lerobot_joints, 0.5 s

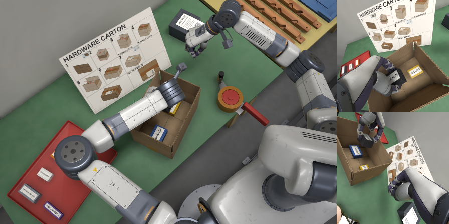R joints 57 37 -44 85 79 -80 -31, 606 -175 1038, -2 -3 -100, 42 91 -4, 0, tips 15 42 123, 22 51 126, 4 50 125, -13 51 122, -28 53 110. L joints 88 27 -97 111 63 -87 121, 498 34 1017, -15 -26 -96, -83 -50 26, 40, tips 16 -17 124, 24 -72 125, 7 -72 125, -10 -43 56, -22 -42 51. Torso joints 778. Base. Camera 103 247 2030, 33 -19 -93, -52 -86 0
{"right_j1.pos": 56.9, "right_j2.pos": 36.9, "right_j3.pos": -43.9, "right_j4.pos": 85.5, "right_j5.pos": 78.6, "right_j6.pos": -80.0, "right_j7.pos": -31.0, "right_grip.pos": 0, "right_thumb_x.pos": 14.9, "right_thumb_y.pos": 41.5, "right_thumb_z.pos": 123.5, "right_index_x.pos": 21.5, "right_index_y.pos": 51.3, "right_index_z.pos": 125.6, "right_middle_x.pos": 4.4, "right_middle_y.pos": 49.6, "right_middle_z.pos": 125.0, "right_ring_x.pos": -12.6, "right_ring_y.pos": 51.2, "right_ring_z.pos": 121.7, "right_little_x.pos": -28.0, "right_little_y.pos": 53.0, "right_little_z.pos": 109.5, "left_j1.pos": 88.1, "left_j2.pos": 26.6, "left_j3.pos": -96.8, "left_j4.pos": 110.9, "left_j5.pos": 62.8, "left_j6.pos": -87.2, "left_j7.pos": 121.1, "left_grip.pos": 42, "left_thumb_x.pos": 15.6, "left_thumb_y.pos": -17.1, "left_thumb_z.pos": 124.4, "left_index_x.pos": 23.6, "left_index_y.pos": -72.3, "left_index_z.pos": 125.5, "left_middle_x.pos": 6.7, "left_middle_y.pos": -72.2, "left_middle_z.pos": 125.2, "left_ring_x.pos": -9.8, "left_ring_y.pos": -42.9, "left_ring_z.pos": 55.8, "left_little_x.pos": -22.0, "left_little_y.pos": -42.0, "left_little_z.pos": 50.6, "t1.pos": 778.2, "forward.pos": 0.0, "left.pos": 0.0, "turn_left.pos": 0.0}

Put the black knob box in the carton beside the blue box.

{"right_j1.pos": 56.8, "right_j2.pos": 36.9, "right_j3.pos": -43.9, "right_j4.pos": 85.4, "right_j5.pos": 78.5, "right_j6.pos": -79.9, "right_j7.pos": -31.1, "right_grip.pos": 0, "right_thumb_x.pos": 15.7, "right_thumb_y.pos": 44.4, "right_thumb_z.pos": 122.6, "right_index_x.pos": 21.2, "right_index_y.pos": 48.3, "right_index_z.pos": 124.6, "right_middle_x.pos": 4.5, "right_middle_y.pos": 49.1, "right_middle_z.pos": 124.8, "right_ring_x.pos": -12.6, "right_ring_y.pos": 51.9, "right_ring_z.pos": 121.7, "right_little_x.pos": -27.9, "right_little_y.pos": 53.3, "right_little_z.pos": 109.5, "left_j1.pos": 78.8, "left_j2.pos": 24.6, "left_j3.pos": -104.3, "left_j4.pos": 105.3, "left_j5.pos": 51.3, "left_j6.pos": -78.9, "left_j7.pos": 124.1, "left_grip.pos": 26, "left_thumb_x.pos": 16.2, "left_thumb_y.pos": -33.3, "left_thumb_z.pos": 121.6, "left_index_x.pos": 22.5, "left_index_y.pos": -61.9, "left_index_z.pos": 123.4, "left_middle_x.pos": 6.4, "left_middle_y.pos": -64.0, "left_middle_z.pos": 123.0, "left_ring_x.pos": -9.9, "left_ring_y.pos": -43.1, "left_ring_z.pos": 55.8, "left_little_x.pos": -21.3, "left_little_y.pos": -41.2, "left_little_z.pos": 51.3, "t1.pos": 779.0, "forward.pos": 0.0, "left.pos": 0.0, "turn_left.pos": 0.0}
